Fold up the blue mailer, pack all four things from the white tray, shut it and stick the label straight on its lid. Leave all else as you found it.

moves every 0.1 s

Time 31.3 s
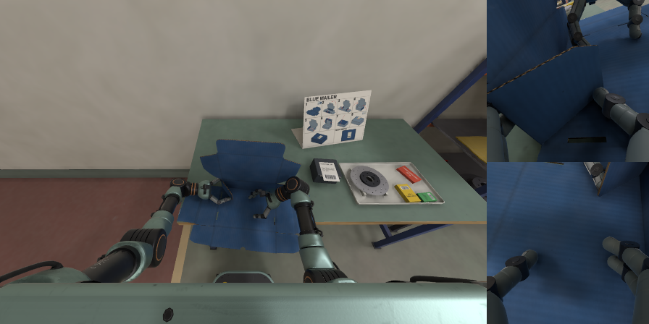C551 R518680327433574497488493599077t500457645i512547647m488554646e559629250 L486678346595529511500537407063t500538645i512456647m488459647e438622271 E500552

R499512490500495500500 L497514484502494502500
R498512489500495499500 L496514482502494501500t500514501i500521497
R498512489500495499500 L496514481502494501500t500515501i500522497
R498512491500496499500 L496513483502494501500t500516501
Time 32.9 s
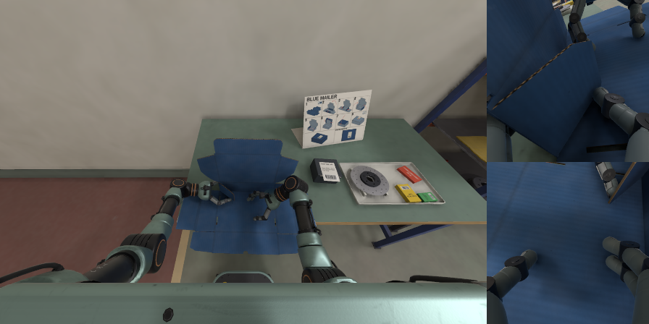C551 R517679324433574491479493597077t500456645i512547647m488552646e558629250 L487678345595530511498538408046t500532645i512467646m488472645e438623269 E500552

L505508503t500490498i500514498m500511498
L502509500501501501500t500499500i500514499m500507500
L500510498t500501501i500511500m500504501
Lt500504502i500508500m500500502
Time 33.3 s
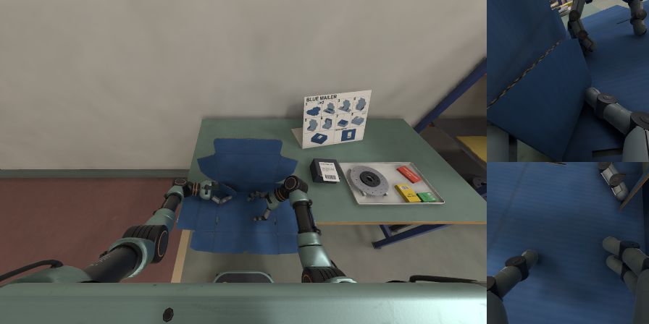C551 R517680324434574491479493597076t500457645i512547647m488553646e558629251 L488679346595529509497539408035t500527643i512471646m488479645e439620274 E500552

Li500507499m500498501
Li500506499m500497500
Lt500506501m500497500
R501508497500503500500 Lt500507502i500505500
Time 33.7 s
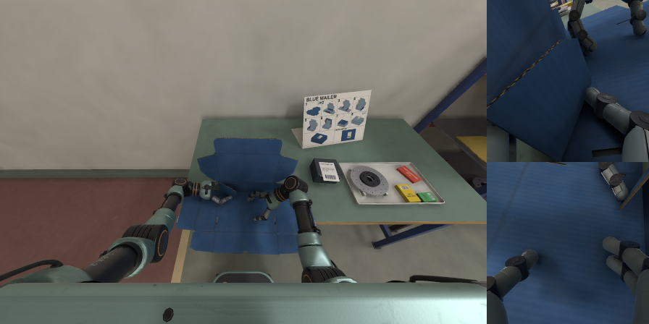C551 R517680324434574491479493597076t500457645i512547647m488553646e558629251 L488679346595529509497538408037t500527644i512471647m488476646e439620275 E500552

R503499501500508500500t500494501i500502500m500496501 L500511499
R511491505498515501500t500493501i500503500m500497501 Lt500507502m500499501
R525486508494520503500t500495500 Li500505499
R537486508490522505500
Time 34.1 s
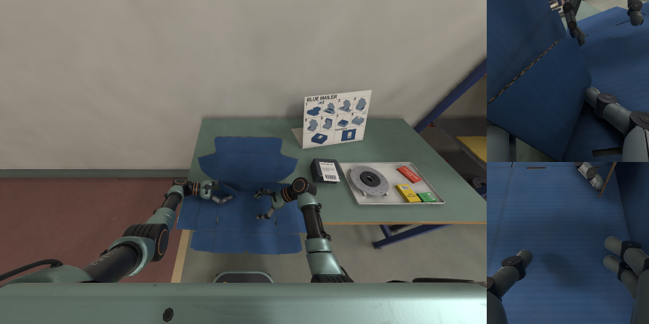C551 R524675327431573502502499600083t500450646i512549647m488550647e563630247 L488679346596528508497537407038t500527644i512470647m488474647e439620275 E500552

R544489506488523506500 Lt500508502
R546490505487524507500
R546491504486524508500 Lm500499500
R547491505486524508500
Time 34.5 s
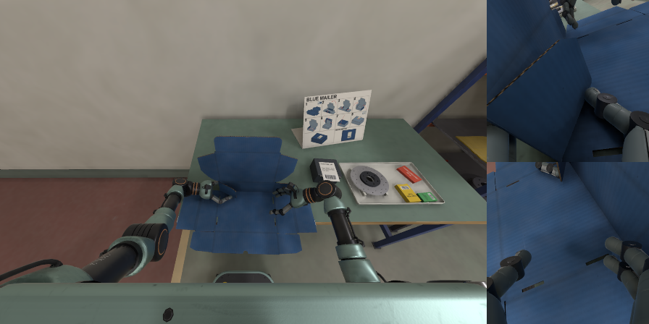C551 R543671329427567513536521591084t500449646i512550647m488550647e584628243 L488679346595529508497537407038t500527644i512470647m488474647e439620275 E500552

R547491505486524507500
R545490507487522506500
R543488513489518503500
R537487524492512501500
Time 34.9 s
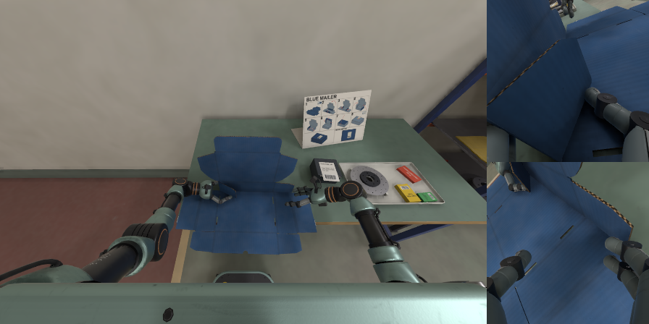C551 R562666334428566523558538572084t500449646i512550647m488550647e602622241 L488679346595529508497537407039t500527644i512470647m488474647e439620275 E500552

R521488538497503502500
R501492538500498505500
R481497522502499509500
R471500504500502512500
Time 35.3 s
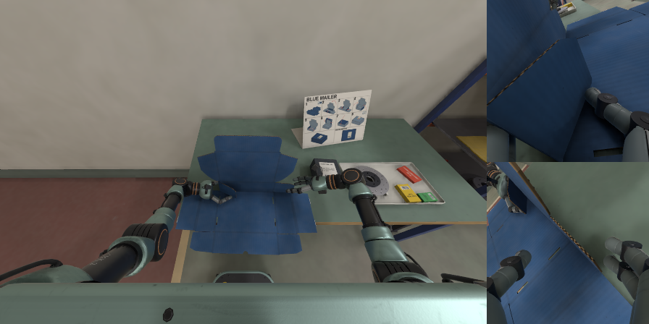C551 R560663345422558523554544572084t500449646i512550647m488550647e600621253 L488679346596529508497537407039t500528644i512470647m488474647e439620275 E500552

R471500492494506513500 L500512497502499502500
R476499486488510512500
R479498481482514512500
R479497480479516513500
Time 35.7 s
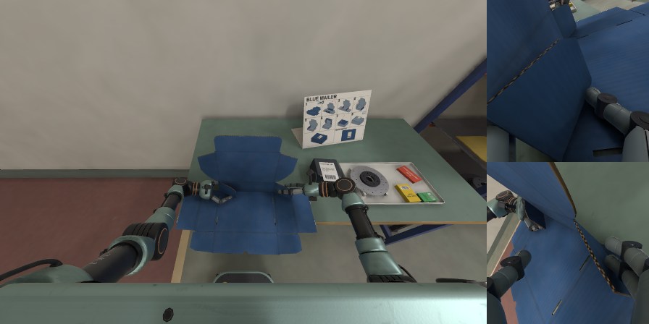C551 R550662339416548526555567551085t500449646i512550647m488551647e596624246 L488679346596528508497537407039t500528644i512470647m488474647e439619276 E500552

R479497482479516514500m500499500
R476498486480515516500
R472500491481514519500 L500511498
R469501497485513520500m500498500
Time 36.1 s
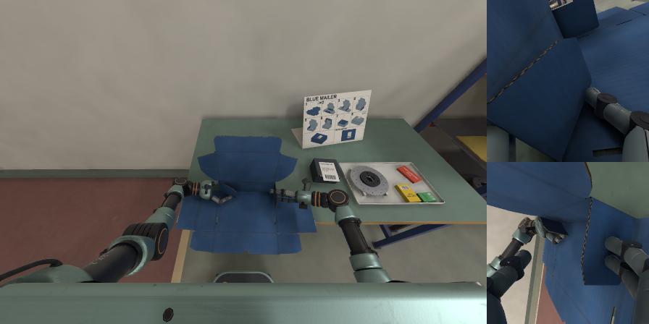C551 R539661333412535533542589516085t500449646i512550647m488551647e591626237 L488679346596529508497537407039t500527644i512470647m488474647e439619276 E500552

R467501502490511519500
R470501510498508517500
R474502518507506514500
R481502520511505510500m500501500
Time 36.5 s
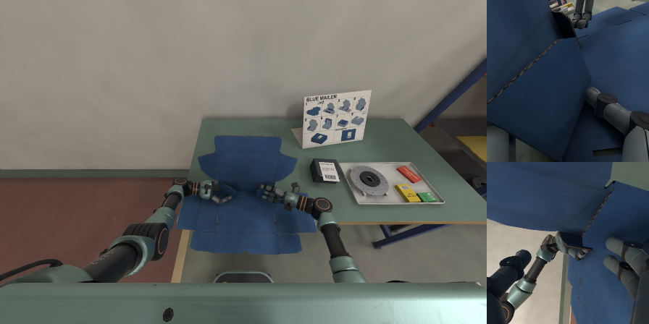C551 R527660338411514543522597514084t500449646i512551647m488549647e579630237 L488679346596528508497537407039t500527644i512470647m488474647e439619276 E500552

R490501512
hold
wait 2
Ri500499500
R500501502
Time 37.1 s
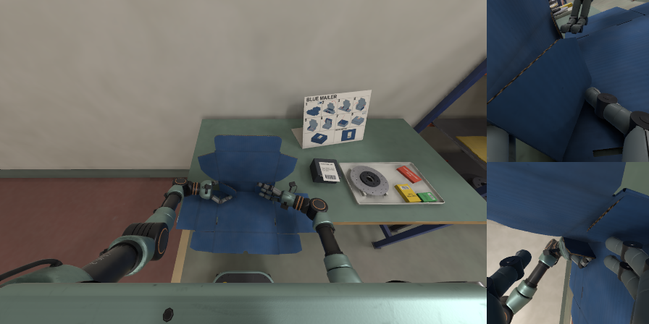C551 R525661340411511544520597517084t500449646i512550647m488550647e576630239 L488679346596528508497537407039t500528644i512470647m488474647e439619276 E500552

R500501504i500499499
hold
hold
hold
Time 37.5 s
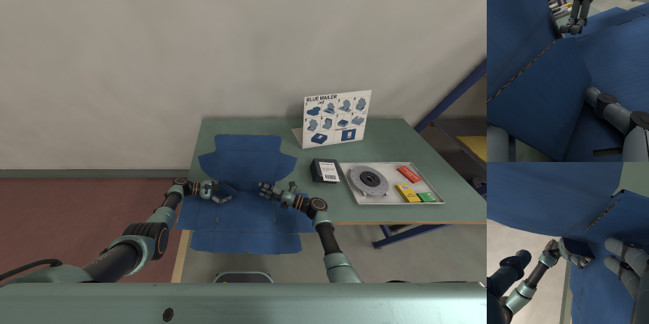C551 R525661340411511544520597517084t500449646i512549646m488550647e576630239 L488679346596528508497537407039t500528644i512470647m488474647e439619276 E500552

R512499490494497494500
R526499480489494487500i500501501
R538499480495491483500
R543499485503490482500
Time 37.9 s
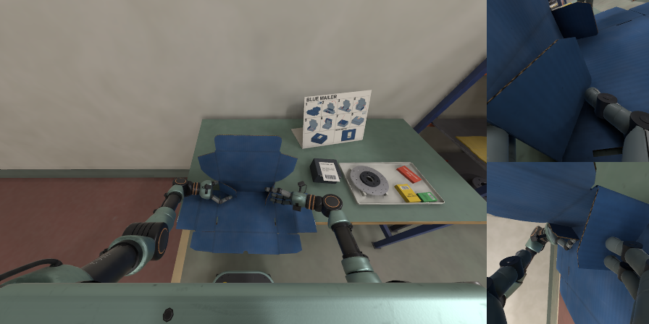C551 R535661334411529536535593511084t500449646i512550646m488550647e587628236 L488679346596528508497537407039t500527644i512470647m488474647e439619276 E500552

R533501479504494487500
R518502466500498493500
R501502455495503499500
R490502450491506504500
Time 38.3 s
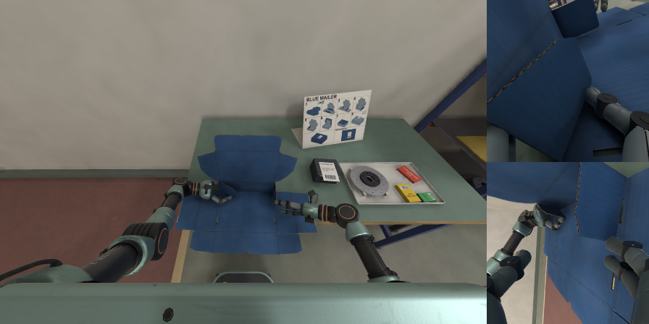C551 R543662317414539533545589510085t500449646i512550647m488550647e598623224 L488679346596528508497537407039t500528644i512470647m488474647e439619276 E500552

R486503447490508507500
R485503448491508508500
R482503450493507508500
R480504450495507509500
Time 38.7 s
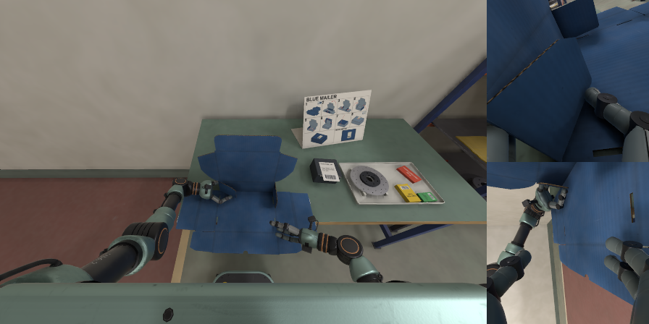C551 R537663295414534538535594495085t500449646i512550647m488550647e598615202 L488679346596528508497537407039t500528644i512470647m488474647e439619276 E500552

R479505449496507509500
R479507451497507509500
R476515455500507510500
R474524462504506511500
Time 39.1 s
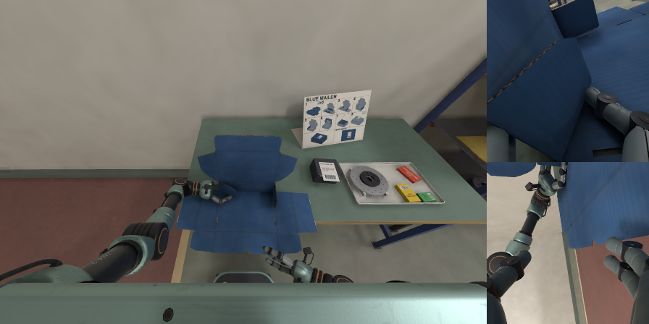C551 R527667274415523548520597490085t500449646i512550647m488550647e584608184 L488679346596528508497537407039t500527644i512470647m488474647e439619276 E500552

R479533480508503510500
R485537498510501509500
R493521518507499505500
R497504529501499501500
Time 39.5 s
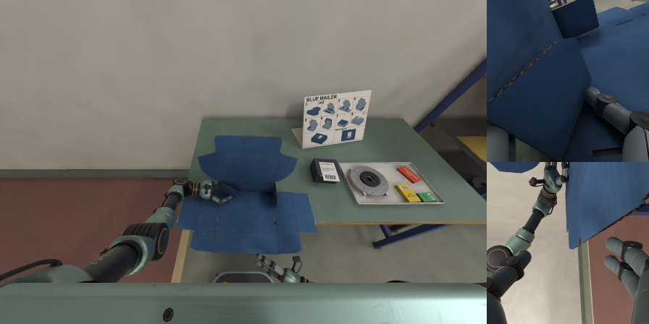C551 R522678275414508551509600501085t500449646i512550647m488550647e572615190 L488679346596528508497537407039t500527644i512470647m488474647e439619276 E500552

R498489528494498499500
R497479523489498499500
R497473517487497499500
R497470516487495499500m500499500
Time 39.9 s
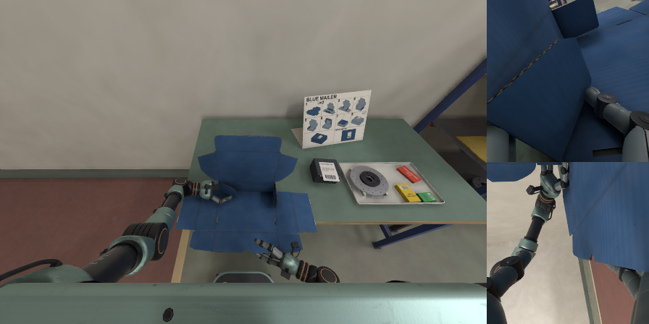C551 R520669283413517545512598485087t500449646i512554646m488551647e573616191 L488679346596528508497537407039t500527644i512470647m488474647e439619276 E500552

R497470520489494499500i500497500
R497472525491493499500i500494500
R497476531494492499500i500491501m500498500
R497481534497492498500i500487502
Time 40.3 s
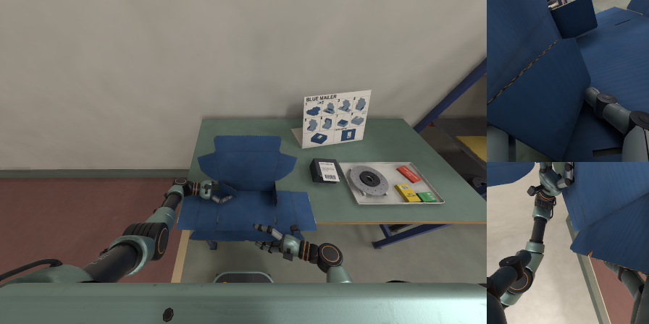C551 R519659292409525533516595474089t500449646i512559645m488550647e576619196 L488679347595528509497537407038t500527644i512469647m488474647e439619276 E500552

R498487537498493499500i500485502
R499493539499494499500i500484502
R499501539500495500500i500484501
R499505536501496501500i500485501
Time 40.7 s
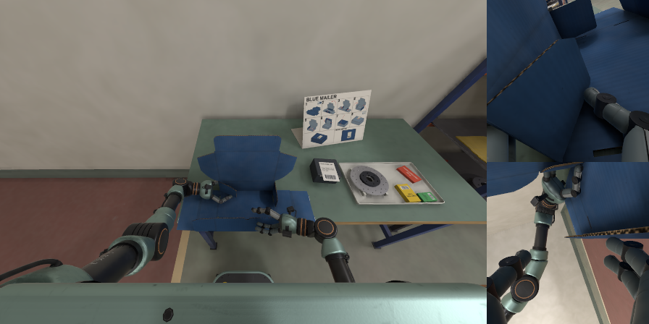C551 R519657306407527525520594472083t500449646i512548647m488550647e577626212 L488679347595528509498537407038t500527644i512469647m488474647e439619276 E500552

R500505523
R500502510502499501500
Ri500499500
Ri500502500
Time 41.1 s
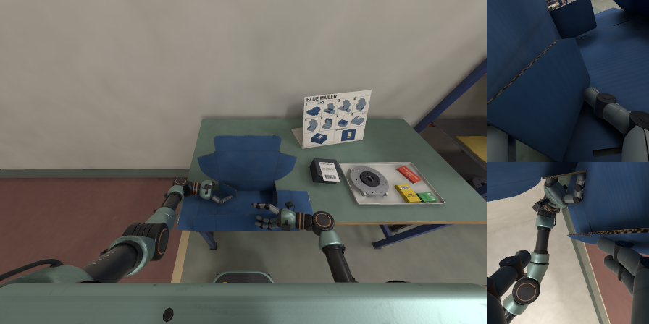C551 R519658310406526524519594473080t500448646i512541647m488550647e576628219 L488679347595528509498537407038t500527644i512469647m488474647e439620276 E500552

Ri500504500 L499511497
R500499494501501500500i500506500
R499495478501503499500i500507500
R499496464501505499500i500509500
